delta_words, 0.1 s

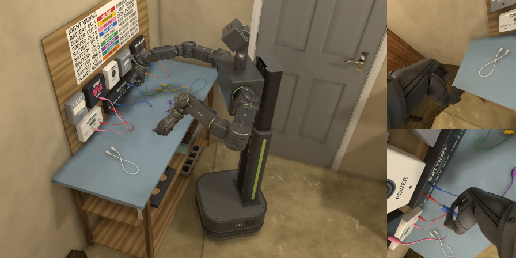R -345 1134 1755, -53 41 -74, 8 89 44, 0, tips 15 30 90, 16 47 91, 6 38 53, -8 36 47, -18 35 42. L -107 1058 1242, -7 99 12, 86 0 52, 12, tips 14 -22 91, 14 -57 91, 5 -36 62, -8 -34 56, -18 -33 50. Base. Camera 2120, 2 64 77, 100 -3 0

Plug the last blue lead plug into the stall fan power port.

R left 38 away 8 tipnear 1 cw 7 tipright 4 close 1t503522485i505480484m500500500r500500500l500500501 L right 0 tipaway 0 open 1t500500500i500500500m499500500r500499500l500500500 B500500500
